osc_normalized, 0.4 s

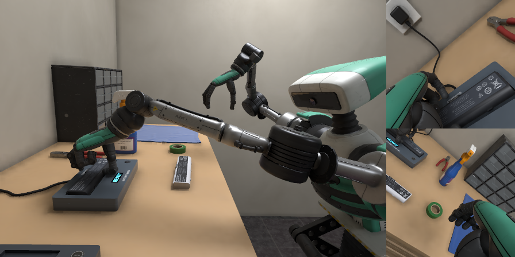R 468 -212 180, 0 0 -100, 100 0 0, 74, tips 15 2 125, 21 91 125, 4 92 125, -12 92 122, -27 94 108. L 828 89 31, 12 0 -99, -99 1 -12, 29, tips 17 -16 108, 16 -75 107, 6 -45 63, -10 -43 56, -22 -42 51. Camera 611 629 278, -5 -97 -22, -100 5 5

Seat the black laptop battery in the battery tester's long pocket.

[0.000, 0.000, 0.000, 0.000, 0.000, 0.000, -0.55, 0.000, 0.000, 0.000, 0.000, 0.000, 0.000, 0.000, 0.000, 0.000, 0.000, 0.000, 0.000, 0.000, 0.000, 0.000, -0.020, 0.001, 0.042, 0.000, 0.000, 0.000, 0.21, -0.019, 0.059, 0.063, -0.006, -0.065, 0.072, 0.000, 0.010, 0.035, 0.001, 0.014, 0.026, 0.000, 0.007, 0.017]
